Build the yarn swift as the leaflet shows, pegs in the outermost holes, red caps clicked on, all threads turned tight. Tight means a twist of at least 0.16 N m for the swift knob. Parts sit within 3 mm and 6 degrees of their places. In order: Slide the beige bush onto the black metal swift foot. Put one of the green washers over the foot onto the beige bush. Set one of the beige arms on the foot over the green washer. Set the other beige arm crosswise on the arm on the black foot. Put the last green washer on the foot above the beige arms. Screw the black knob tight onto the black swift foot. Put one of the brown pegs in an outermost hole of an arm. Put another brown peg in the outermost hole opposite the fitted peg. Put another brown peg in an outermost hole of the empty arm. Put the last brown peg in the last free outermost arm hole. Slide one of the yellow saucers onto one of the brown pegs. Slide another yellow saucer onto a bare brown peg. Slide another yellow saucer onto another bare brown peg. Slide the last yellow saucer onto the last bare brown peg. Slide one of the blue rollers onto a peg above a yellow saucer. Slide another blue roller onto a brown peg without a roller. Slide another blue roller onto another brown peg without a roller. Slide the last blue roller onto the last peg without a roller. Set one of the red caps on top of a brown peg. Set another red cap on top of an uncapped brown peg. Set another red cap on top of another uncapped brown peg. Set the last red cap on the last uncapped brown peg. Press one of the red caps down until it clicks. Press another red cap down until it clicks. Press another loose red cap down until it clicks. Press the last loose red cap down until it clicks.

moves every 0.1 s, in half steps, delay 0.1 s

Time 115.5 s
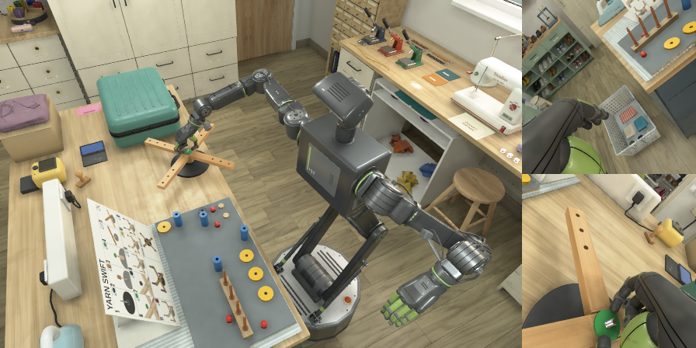C546 R415766544500600497412499453019t518523607i517568608m506545564r490542558l478541552e501704593 L597732354501600500592499540096t515512623i521394624m504394625r487393622l472396602e662733396

Rt498491502i499511500m500499503r500500502l500499502
Rt498494500m500499505r500500503
Rt499498499i499505499m500499507r500500504l500499505
Rt499500499m500500506r500498505
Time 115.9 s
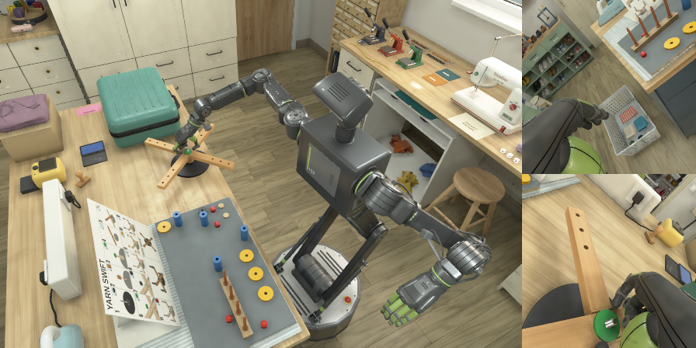C546 R415766544500600497411499453030t516515608i517577608m506544567r490542559l478540553e501704593 L597732354501600500592499540096t515512623i521394624m504394625r487393622l472396602e662733396

Rm500500504
Rm500500503r500498503l500500502
R499494498r500500502
R499484498
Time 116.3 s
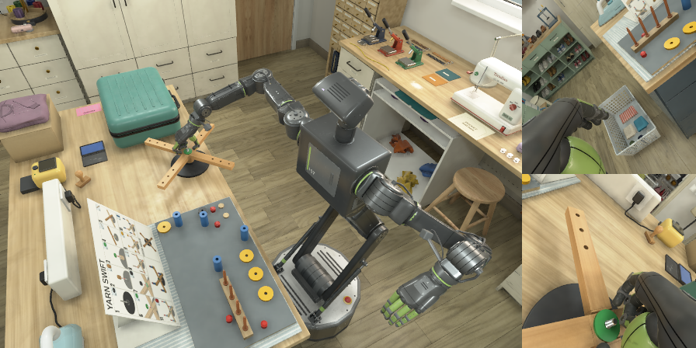C546 R415766544500600497412499453031t516515607i516579607m506543573r490540564l478540557e501704593 L597732354501600500592499540096t515512623i521394624m504394625r487393622l472396602e662733396

R500468500l501500501
R502454499
R501448497499500498500
R499448498l500499501
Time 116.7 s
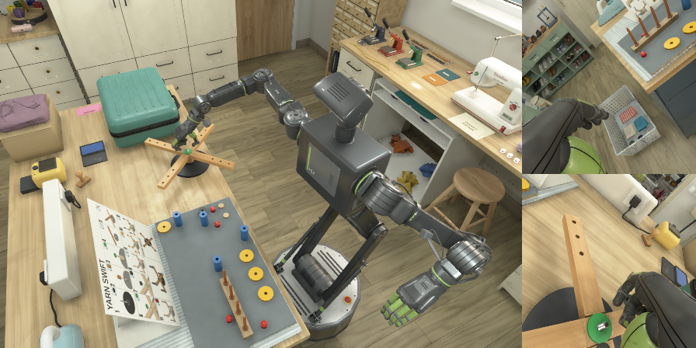C546 R415759544500600497412499453031t515515607i516579607m506543574r490540566l479540559e502703593 L597732354501600500592499540096t515512623i521394624m504394625r487393622l472396602e662733396

R497460499
R499480498
hold
hold
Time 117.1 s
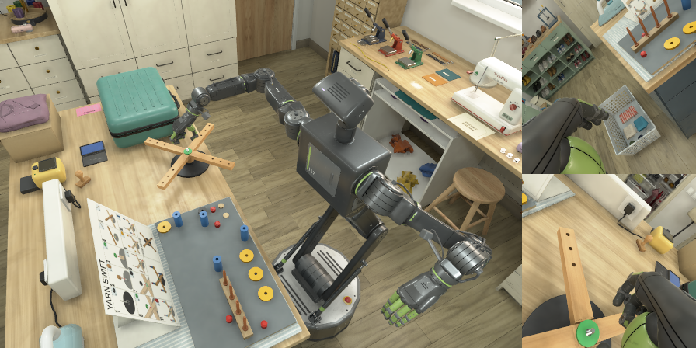C546 R415751544501600497412499453031t515515607i516579607m506543574r490541566l479539560e503703593 L597732354501600500592499540096t515512623i521394624m504394625r487393622l472396602e662733396

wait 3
Rt501499504i500503506m500500504
Rt502492512i501512514m499504522
Rt501483516i504521516m499527543
Rt499477511i505520510m500552544
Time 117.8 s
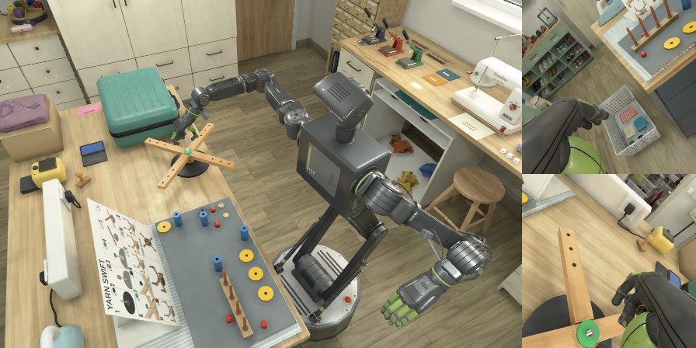C546 R415751544501600497412499453041t517510616i516588619m505544590r490541566l479539560e503703593 L597732354501600500592499540096t515512623i521394624m504394625r487393622l472396602e662733396

Rt501482504i506510503m501555526
Rt499491500i504505500m501537507
Rt499496499m501517499
hold
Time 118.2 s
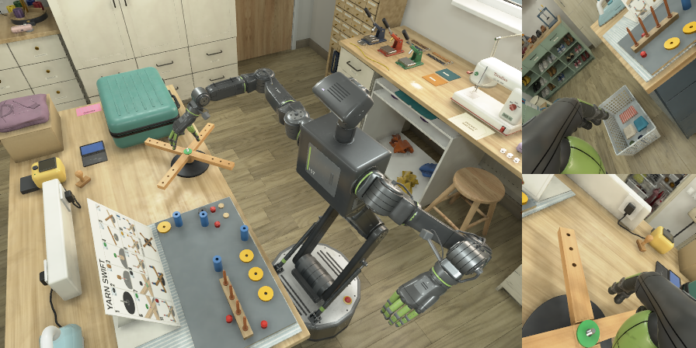C546 R415751544501600497412499453096t516489624i523605624m506603626r490541566l479539560e503703593 L597732354501600500592499540096t515512623i521394624m504394625r487393622l472396602e662733396

R500500496500498500500t499509501i501495501m500494500
R506502475500494500500t499516501i501488500m500487500
R515504451501492502500t499515501i500490500m500487500
R523506425501488502500t500511500i500493499m500488500
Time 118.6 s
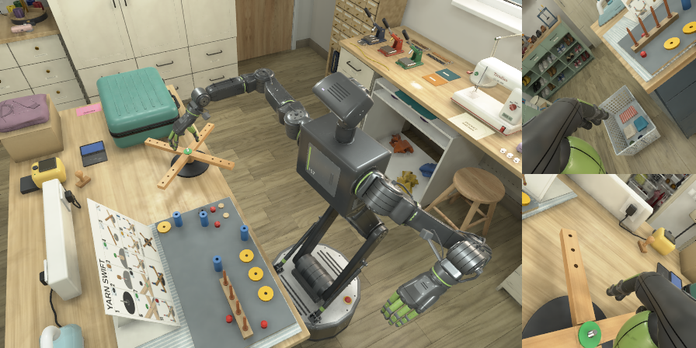C546 R416752542501600497413499452086t515497625i524598627m506599625r490541566l479539560e502703593 L597732354501600500592499540096t515512623i521394624m504394625r487393622l472396602e662733396

R528508408502482499500t500511500i500491499m500488500
R531510397502480499500t500506500i500489500m500489500
R532512394500480500500t500505500i500496500m500495500
R535516395500480500500t500499500m501500500
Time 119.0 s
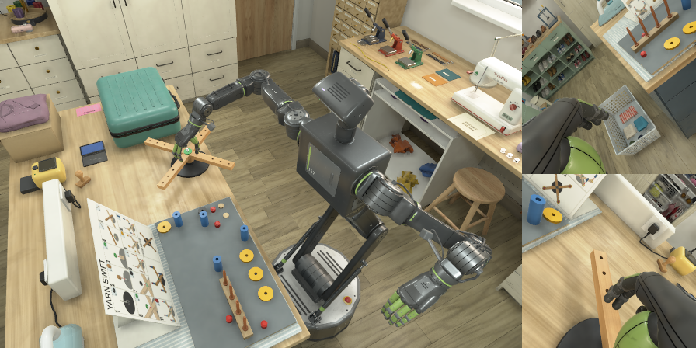C546 R422754523501600498419500441058t515511625i524584625m506583625r490541566l479539560e497704590 L597732354501600500592499540096t515512623i521394624m504394625r487393622l472396602e662733396

R533518396500480500500t500504500i500498500m500499500r500500499l500500499
R533520396500480500500t500501500i500496500r499500500l501500500
R533520396501480502500t500503500i500499500m500498500
R533520396501480502500t500499500i500500499m500499500r500500501
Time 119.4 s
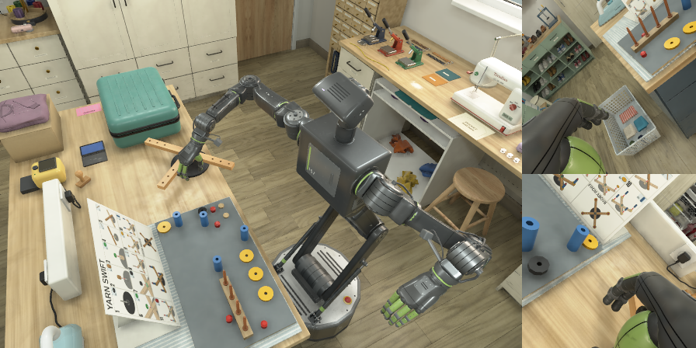C546 R430758500501600499429500430053t515513625i524582626m506581625r490540565l479539559e486707583 L597732354501600500592499540096t515512623i521394624m504394625r487393622l472396602e662733396

R534520398500482500500t500499500i500499500e441514445
R533520403500482500500
R527520413501482502500
R520526436500488500500
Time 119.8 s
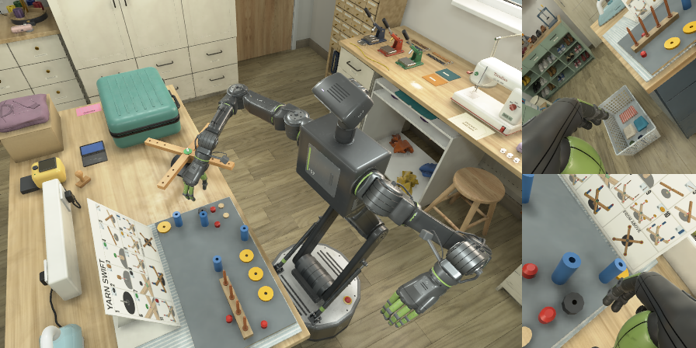C546 R437762478500600500440500420053t515513625i524581625m506581625r490540566l479539560e473711571 L597732354501600500592499540096t515512623i521394624m504394625r487393622l472396602e662734396

R514524461500494500500t500501500
R506514482500496500500
R502504496
hold
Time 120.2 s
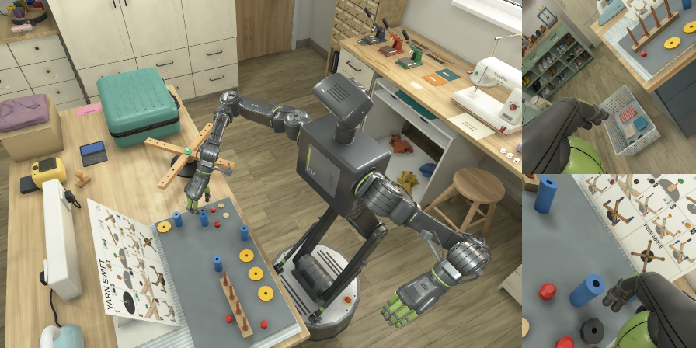C546 R441767468500600501446501416052t515513625i524580626m506581625r490540566l479539560e468713563 L597732354501600500592499540096t515512623i521394624m504394625r487393622l472396602e662734396

hold
hold
hold
R499500503
hold
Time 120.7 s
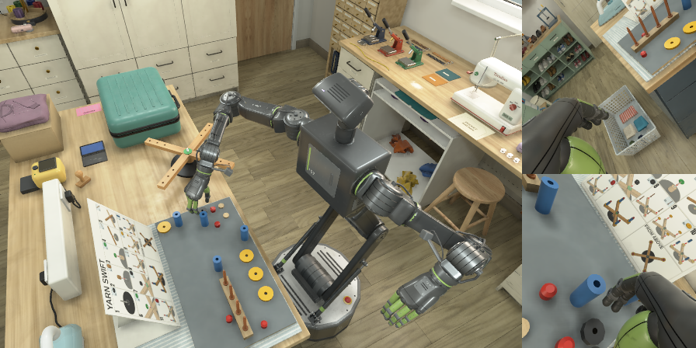C546 R441767468500600500446500416052t515513625i524580626m506581625r490540566l479539560e468713564 L597732354501600500592499540096t515512623i521394624m504394625r487393622l472396602e662734396

hold
R499498503
hold
hold
R501510502
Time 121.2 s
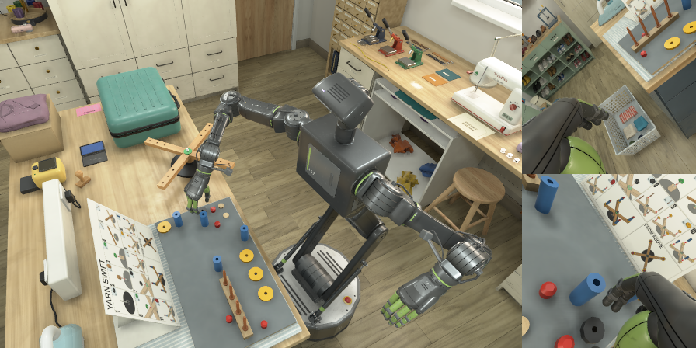C546 R441767468500600500445500416052t515513625i524580626m506581625r490540566l479539560e468713564 L597732354501600500592499540096t515512623i521394624m504394625r487393622l472396602e662734396

R499522503
R499530503
R499530503
R499524503
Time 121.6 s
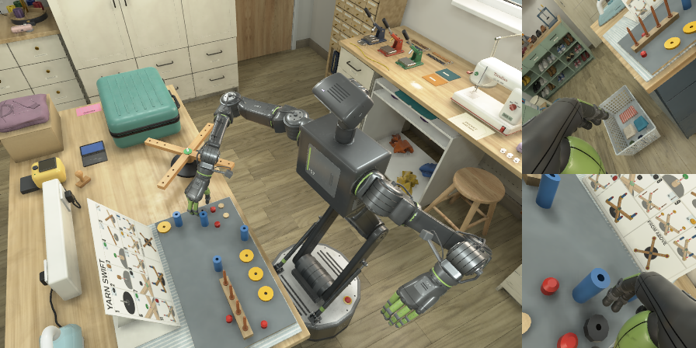C546 R441771468500600500445500416052t515513625i524580626m506580625r490540566l479539560e468715564 L597732354501600500592499540096t515512623i521394624m504394625r487393622l472396602e662734396

R500516500
R500508500
hold
hold
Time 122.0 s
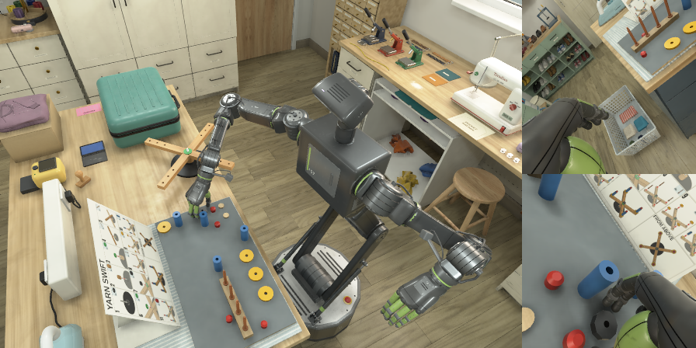C546 R441775469500600500446500416052t515513625i524580626m506580625r490540566l479539560e468716564 L597732354501600500592499540096t515512623i521394624m504394625r487393622l472396602e662734396

Rt500506500i500494500m500494500
Rt500512500i500488500m500488500
R500500500t500512500i500488500m500488500
Rt500511500i500487500m500488500
Rt500506500i500497500m500495500
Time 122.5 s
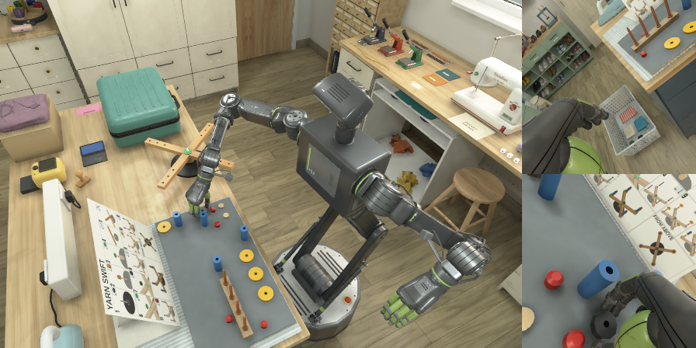C546 R440775469500600500445500416032t515523625i524570626m506570625r490540566l479539560e468716564 L597732354501600500592499540096t515512623i521394624m504394625r487393622l472396602e662734396

R501500502500502500500t500504499i500498499m500499499
Rt501513496i499495498m500497498r500500497l500500498
Rt502520494i499491497m499492496l500500497
R498500501t502520494i498490497m499491496r500500497
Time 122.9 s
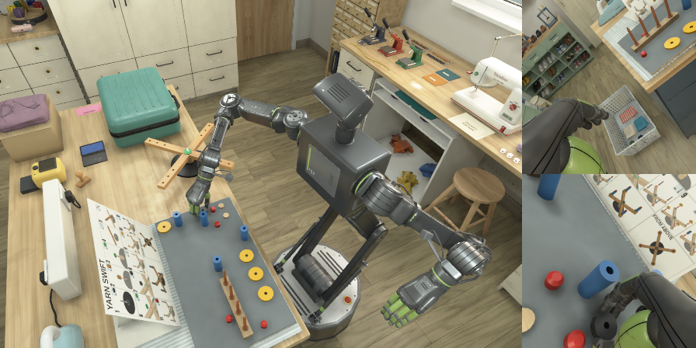C546 R441775469500600500445500417029t515524625i524568626m507568625r490540566l479539559e468716564 L597732354501600500592499540096t515512623i521394624m504394625r487393622l472396602e662734396

Rt502520494i498488497m499489496r500500497l501500497
Rr500500497
Rm500490497r500500497l501501498
R500496500i499489497r500500497l500500498
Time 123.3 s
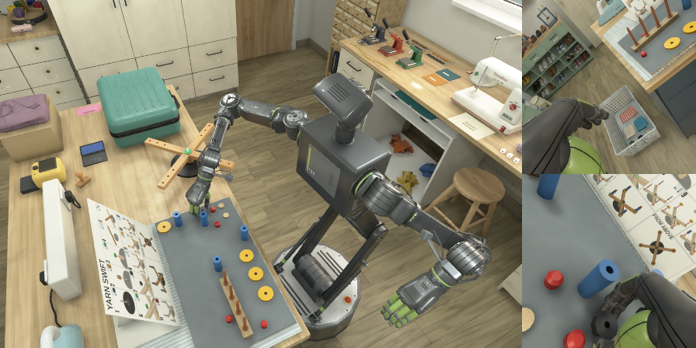C546 R441776469500600500445500417027t515525624i524567625m506567625r490540561l479539555e468716564 L597732354501600500592499540096t515512623i521394624m504394625r487393622l472396602e662734396

R499484503
R498468508498498501500r500501497l500500498
R490456530500494500500
R482452555500492500500
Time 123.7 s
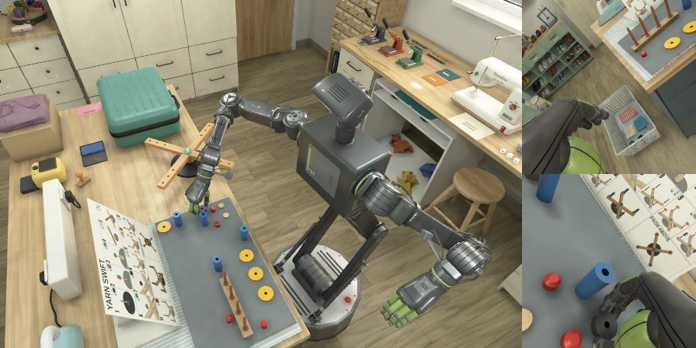C546 R440771470500600500446500416027t515525624i524567625m506568625r491541558l479539553e470714566 L597732354501600500592499540096t515512623i521394624m504394625r487393622l472396602e662734396

R475456578499488498500r499501499l500501499
R471464595499486498500
R468466601500484500500
R468468601500484500500r500501499l500501499
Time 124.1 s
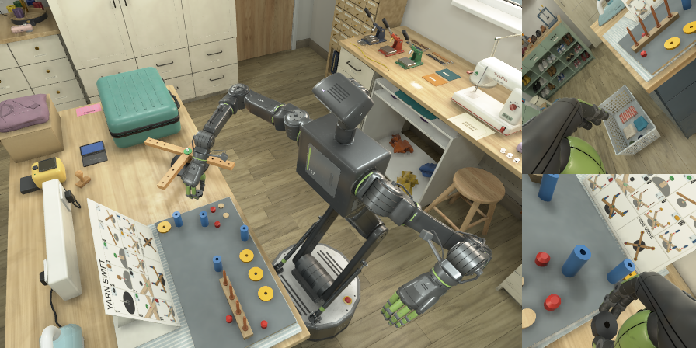C546 R435763485500600500452500412027t515525624i524567625m506568625r490542557l479540552e477710576 L597732354501600500592499540096t515512623i521394624m504394625r487393622l472396602e662734396

R468470599500484500500
R468470599500484500500
R468470599502484499500
R467470600502484499500
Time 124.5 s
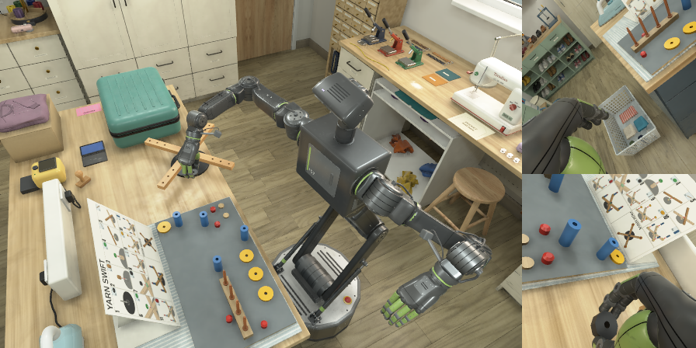C546 R428757507500600499463499407027t515525624i524567625m506568625r490542556l478541551e487707584 L597732354501600500592499540096t515512623i521394624m504394625r487393622l472396602e662734396

R468468599500484500500
R467470597500484500500
R469474591502484499500
R473480582502486499500
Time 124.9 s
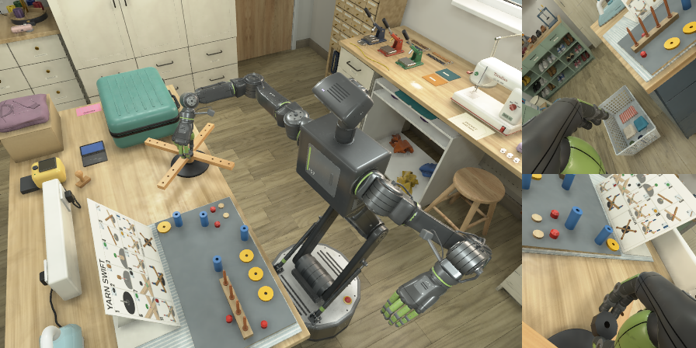C546 R420749532500600499475499403027t515525624i524567625m506568625r490542556l478541551e490706587 L597732354501600500592499540096t515512623i521394624m504394625r487393622l472396602e662734396

R479496562500490500500
R487508541500492500500
R494510520
hold
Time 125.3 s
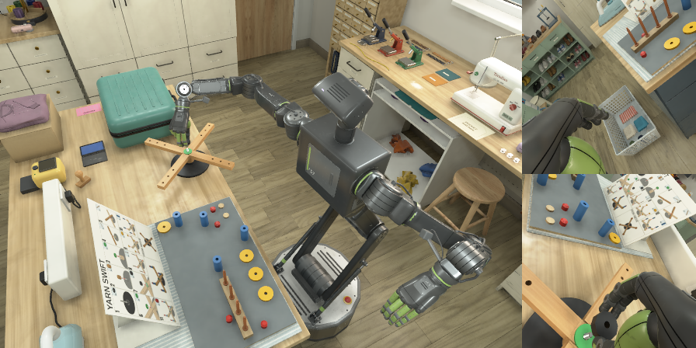C546 R416749544500600499482499402027t515526624i524567625m506568625r490542556l478541551e489706586 L597732354501600500592499540096t515512623i521394624m504394625r487393622l472396602e662734396

hold
hold
hold
hold
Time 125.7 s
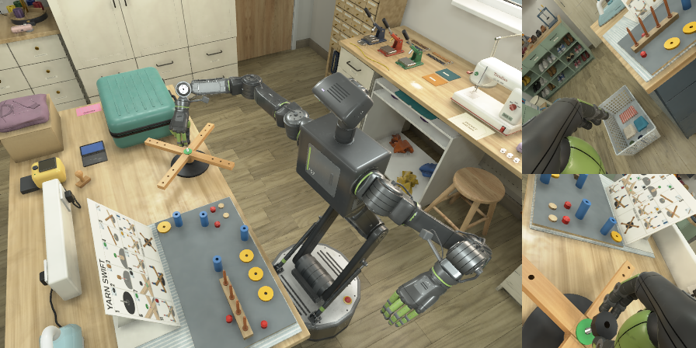C546 R416749544500600499483500402027t515526624i524567625m506568625r490542556l478541551e489706585 L597732354501600500592499540096t515512623i521394624m504394625r487393622l472396602e662734396

R500498496
hold
hold
hold
R499512498499500498500
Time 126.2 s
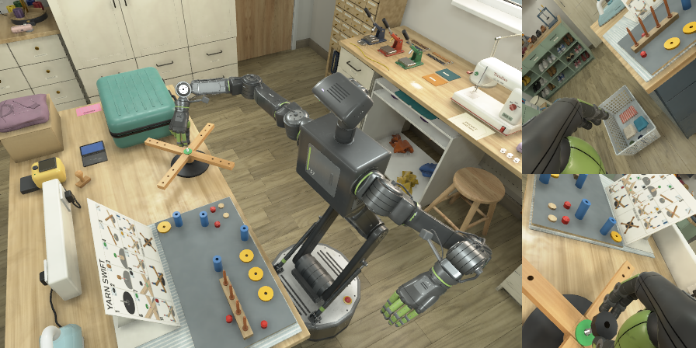C546 R416749544500600500482500402027t515526624i524567625m506568625r490542556l478541551e489706585 L597732354501600500592499540096t515512623i521394624m504394625r487393622l472396602e662734396

R498526497498500497500
R498528497497500495500
R499522498
R499512498
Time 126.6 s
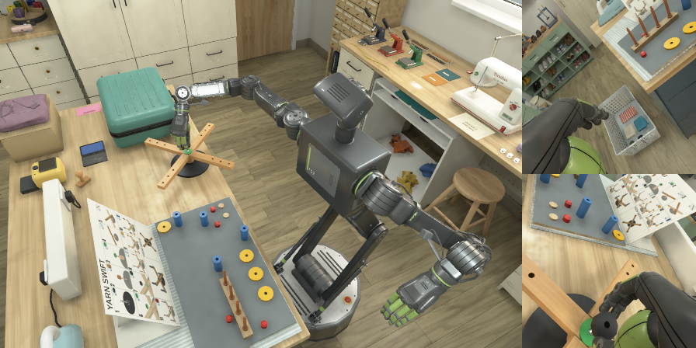C546 R416754544503600498483498402027t515526624i524567625m506568625r490542556l478541551e488706585 L597732354501600500592499540096t515512623i521394624m504394625r487393622l472396602e662734396

R501502497
hold
hold
hold
hold
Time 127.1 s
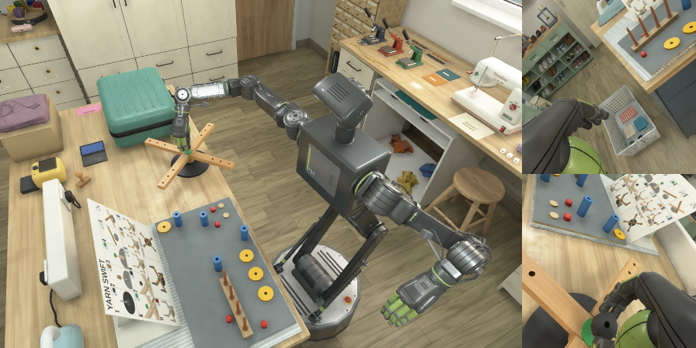C546 R416755543503600498482498402027t515526624i524567625m506568625r490542556l478541551e488707585 L597732354501600500592499540096t515512623i521394624m504394625r487393622l472396602e662734396

R500500500498500501500
R500502500497500499500
R500504500
R499506498
R501508497
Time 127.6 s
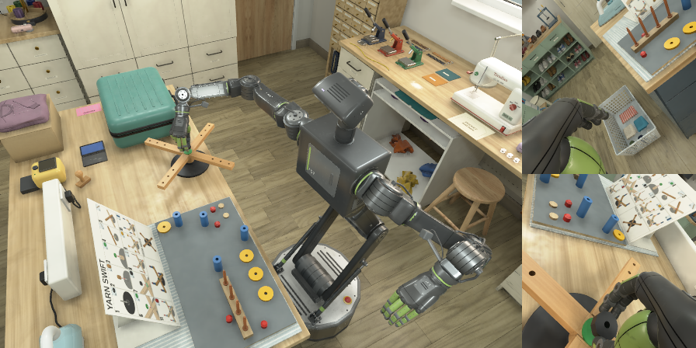C546 R416756544503600496482497402027t515525624i524567625m506568625r490542556l478541551e488707585 L597732354501600500592499540096t515512623i521394624m504394625r487393622l472396602e662734396

R501508497
R500508500
R500506500
R501506497
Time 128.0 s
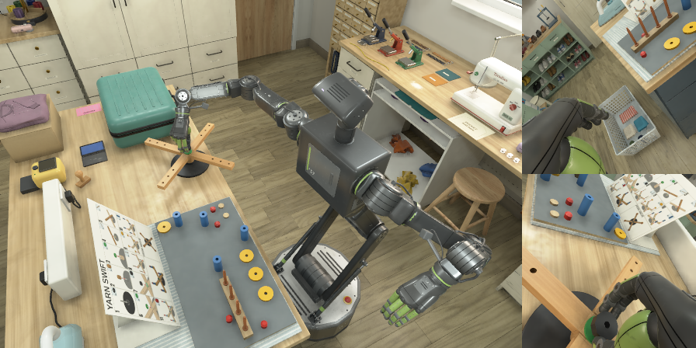C546 R416758544503600496482497402027t515525624i524567625m506567625r490542556l478541551e488707585 L597732354501600500592499540096t515512623i521394624m504394625r487393622l472396602e662734396

R499508498
R499498498
hold
R499500498
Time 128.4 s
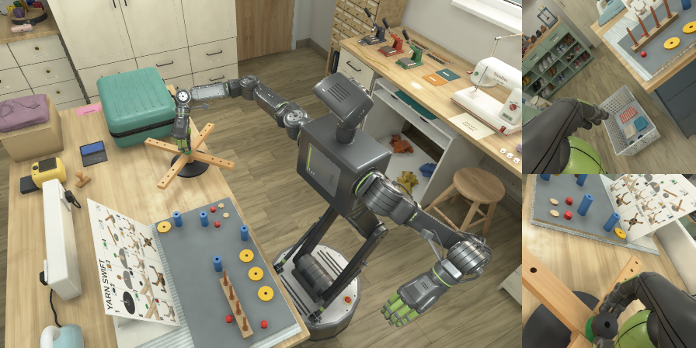C546 R416758544503600497482497402027t515525624i524567625m506567625r490542556l478541551e488707585 L597732354501600500592499540096t515512623i521394624m504394625r487393622l472396602e662734396

hold
hold
hold
R499500498500542500500
R499500498501584502500
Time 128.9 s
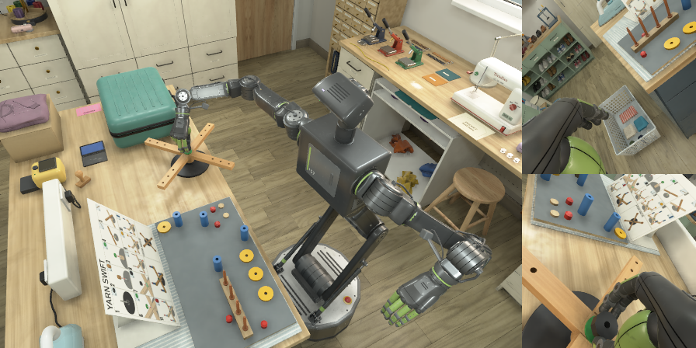C546 R416758544503600497482497402027t515525624i524567625m506567625r490542556l478541551e488707585 L597732354501600500592499540096t515512623i521394624m504394625r487393622l472396602e662734396

R500500500501592502500
R498500501501584502500e548460522
R497500499501578502500
R497498499500570500500
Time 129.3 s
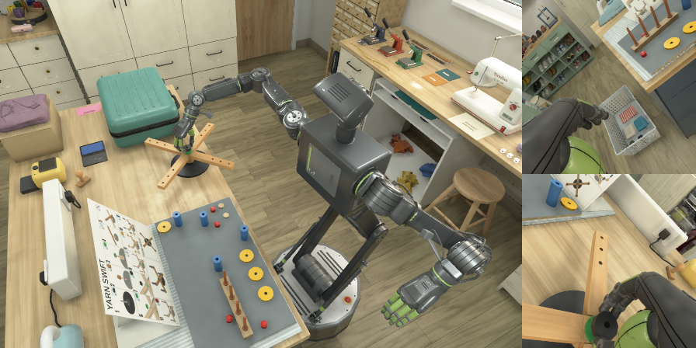C546 R416758544501600496428498430027t515525624i524566625m506567625r490542556l478541551e500700592 L598732354501600500592499540096t515512623i521394624m504394625r487393622l472396602e662734396

R497498499498564501500
R497498499499556503500
R497498499499534503500
Rt502520495i497489497m500490496r500501500l500501500
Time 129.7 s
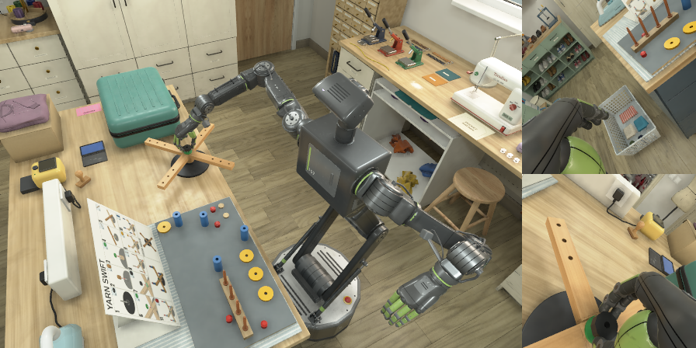C546 R416758544498600496404497471027t515525624i524566625m506567625r490542556l478541551e503694592 L597732354501600500592499540096t515512623i521394624m504394625r487393622l472396602e662734396

hold
hold
R489498497505500497500t501514497i499493498m500493498
R484498496509500495500t500503500i500498500m500499500
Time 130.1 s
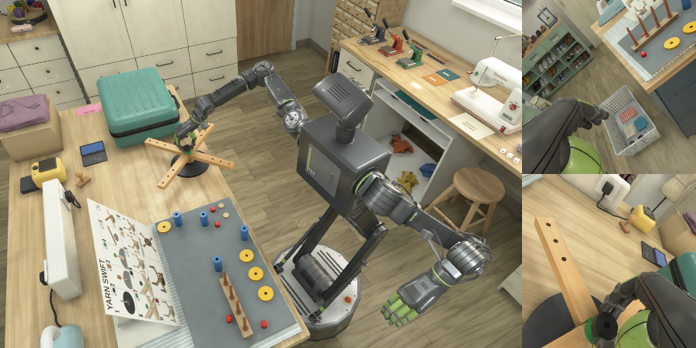C546 R416758543498600496403497476027t515524624i523566625m506567625r490543556l478542551e502695592 L597732354501600500592499540096t515512623i521394624m504394625r487393622l472396602e662734396

R481498495t500500499i501502500m500503500
R480500494t500499499i500506500m500506500
R481502481500494500500t500499499i500510500m500509500r500499501l500499501
R482500471500488500500t500498499i500512500m500511500r500498503
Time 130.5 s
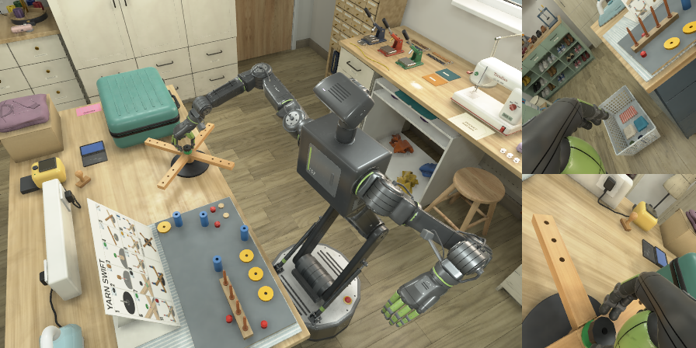C546 R414758543500600500403500476038t515515625i524567625m506569625r490543556l478542551e499697591 L598732354501600500592499540096t515512623i521394624m504394625r487393622l472396602e662734396

R479500466500486500500r500497505l500498503
R474500469500486500500t503506500r500499506l501498506
R470500481500486500500t502510500r500499505l501500504
R465500496500486500500t499512500r500499503l501500502
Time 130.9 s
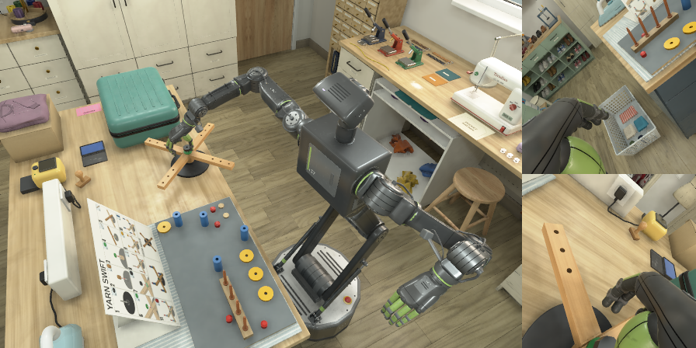C546 R409758536501600500406501466059t518505624i524579625m506579625r490540562l478539556e493702588 L598732354501600500592499540096t515512623i521394624m504394625r487393622l472396602e662734396

R468500510500486500500t496512499r500500502l500500502
R477502523500486500500t493510499r500500502
R488502531500486500500t491504500
R501502532500486500500l501500501
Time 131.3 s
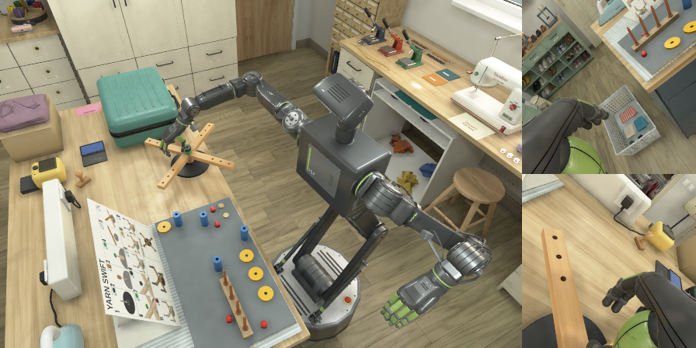C546 R404758538500600500410500457043t519521623i524579625m506580625r490540565l478540558e491703587 L597732354501600500592499540096t515512623i521394624m504394625r487393622l472396602e662734396

R514500527500486500500t494495501r500500501
R525500518500486500500t497494500
R532500506500486500500t499493501l500499501
R535498495500486500500t501493501
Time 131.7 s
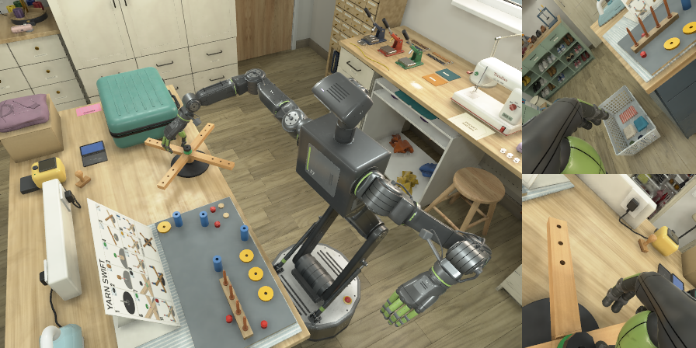C546 R406758544500600500414500449045t511520624i524579625m506580625r490540566l479540559e494701589 L597732354501600500592499540096t515512623i521394624m504394625r487393622l472396602e662734396

R530498484500486500500t503494501
R524498474500486500500t506495500
R516498465499488498500t508498500
R505498462499488498500t509501500
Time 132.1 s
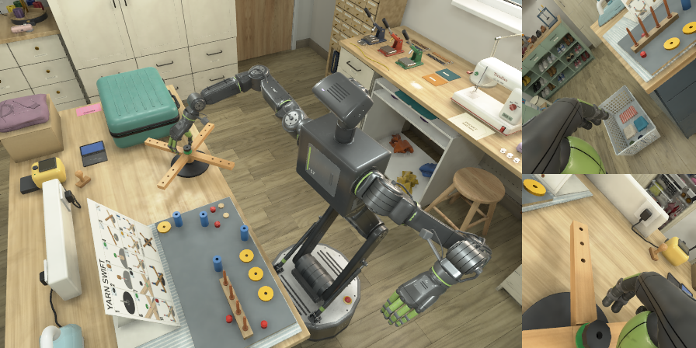C546 R413758542500600501420500440054t508510624i524579625m506580625r490540566l479539560e498698590 L597732355501600500592499540096t515512623i521394624m504394625r487393622l472396602e662734396

R491498461498486501500t508505500
R479498466498486501500t505508500
R472498477500488500500t502510500
R467500492500488500500t498511500
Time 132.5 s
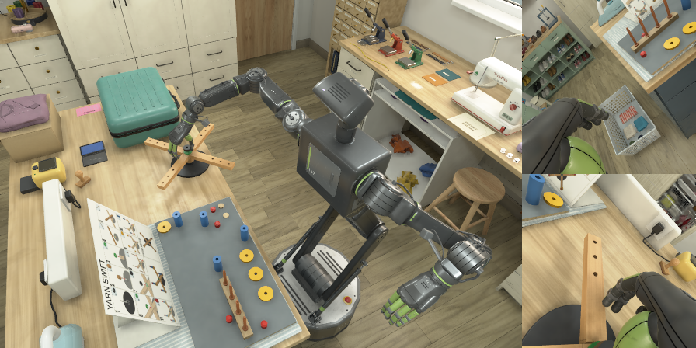C546 R412758535500600500426500433059t520506624i524579625m506580625r490540566l479539560e494701588 L598732354501600500592499540096t515512623i521394624m504394625r487393622l472396602e662734396

R466500506500488500500t495510500
R472500519500486500500t492506500
R484502528500486500500t490501500
R496502533500486500500t490497500
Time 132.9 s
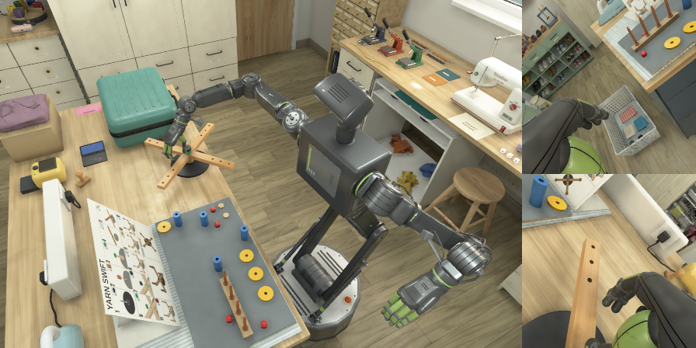C546 R407758534500600500433500426044t521521624i524579625m506580625r490540566l479539560e489705585 L597732354501600500592499540096t515512623i521394624m504394625r487393622l472396602e662734396

R511502533500486500500t492493500
R521500527500486500500t495490501
R531500516502486499500t499489501
R535500504502486499500t502490501
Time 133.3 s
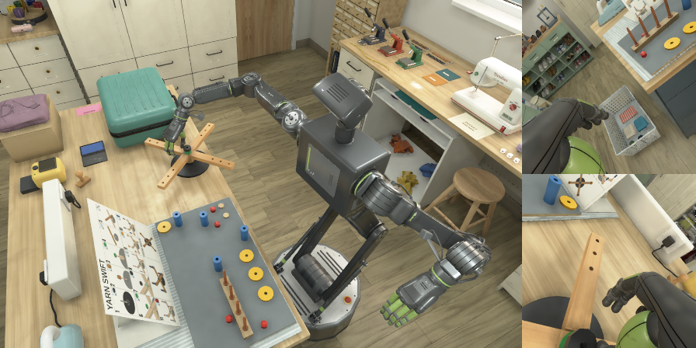C546 R408758540500600500441500419044t510521623i524579625m506580625r490540566l479539560e490704586 L597732354501600500592499540096t515512623i521394624m504394625r487393622l472396602e662734396

R534498491500488500500t505492501
R530498480500488500500t507495501
R521500469500488500500t508498500
R509500464499488498500t508502500
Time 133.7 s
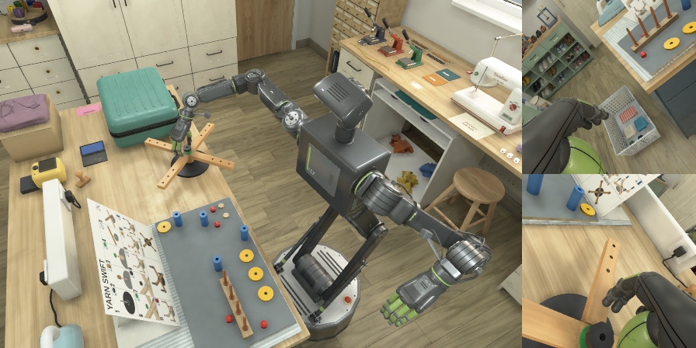C546 R415758540500600500449500414057t509508624i524579625m506580625r490540566l479539560e494701588 L597732355501600500592499540096t515512623i521394624m504394625r487393622l472396602e662734396

R497498464499486498500t507506500
R485498467500486500500t504509500
R474498476500488500500t501511500
R467498487498488501500t497513500
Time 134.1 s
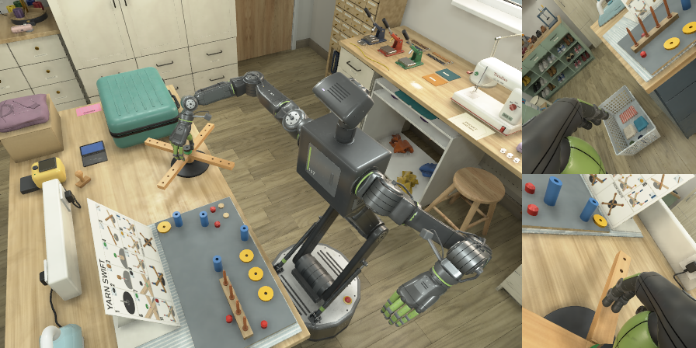C546 R415759533501600500459500409059t522506624i524579625m506580625r490540566l479539560e489705585 L597732354501600500592499540096t515512623i521394624m504394625r487393622l472396602e662734396

R464500503499486503500t493511500
R468502517501486502500t490506500
R480502529500486500500t489500500
R492502533500486500500t490495500
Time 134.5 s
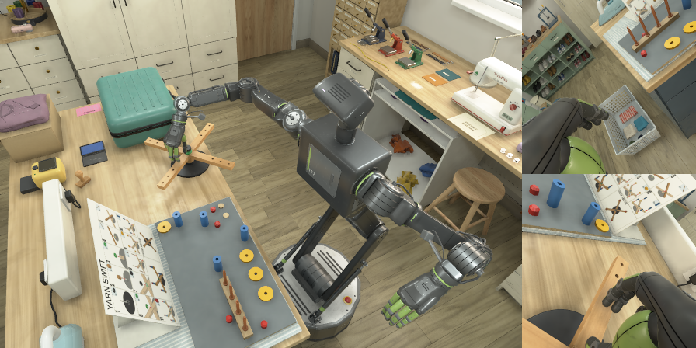C546 R410758532500600500467500406042t521522624i524579625m506580625r490540566l479539560e485708582 L598732354501600500592499540096t515512623i521394624m504394625r487393622l472396602e662734396

R506500534500486500500t492491501
R519500531500488500500t496489501
R528498523500488500500t500489501
R533498515502488499500t503490501
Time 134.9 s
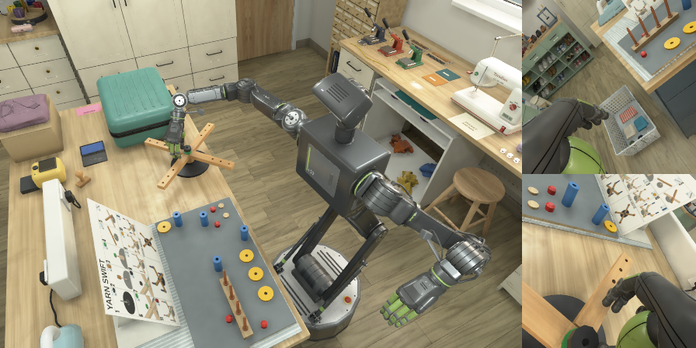C546 R411759539500600500478499402047t508518624i524579625m506580625r490540566l479539560e486708583 L597732354501600500592499540096t515512623i521394624m504394625r487393622l472396602e662734396

R525498518502492499500t506493500
R512498523t508497500
R504498519t504502500
Rt502504500
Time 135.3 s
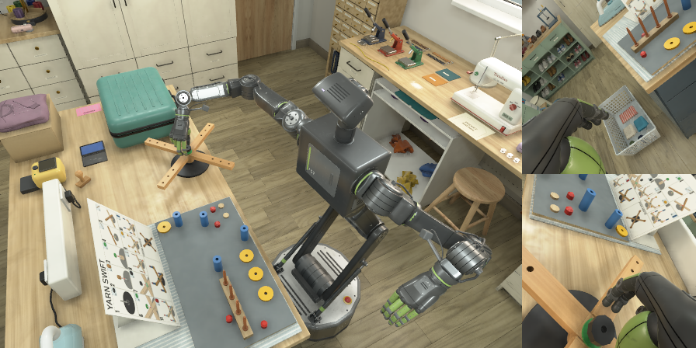C546 R415759543500600500483500401055t513510624i524579625m506580625r490540566l479539560e488706585 L597732354501600500592499540096t515512623i521394624m504394625r487393622l472396602e662734396

hold
Rt500503500
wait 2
R500498493
R499498487
